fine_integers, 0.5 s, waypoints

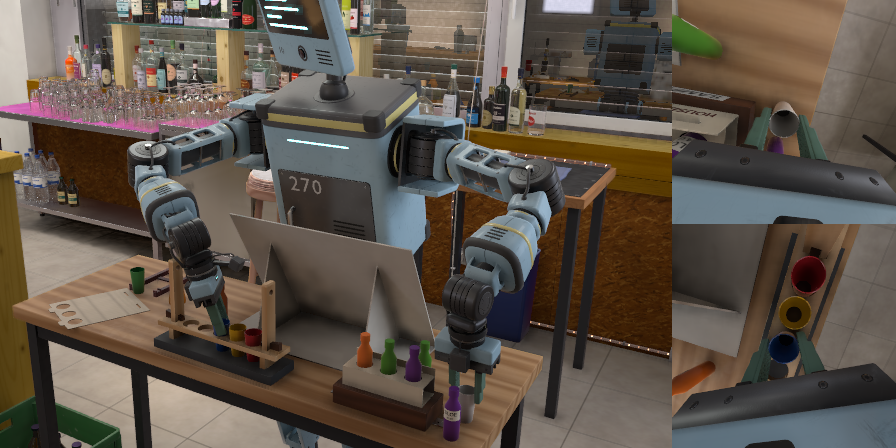R 474 -29 79, -15 26 -95, 87 49 0, 36. L 431 516 59, -15 1 -99, 3 100 0, 36. Base. Camera 1643 918 791, -83 -47 -31, -50 87 1
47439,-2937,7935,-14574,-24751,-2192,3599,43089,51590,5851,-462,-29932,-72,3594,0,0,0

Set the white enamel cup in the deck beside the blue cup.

47447,-2944,7687,-14579,-24759,-2187,4999,43071,51600,5867,-461,-29936,-79,0,4,14,4
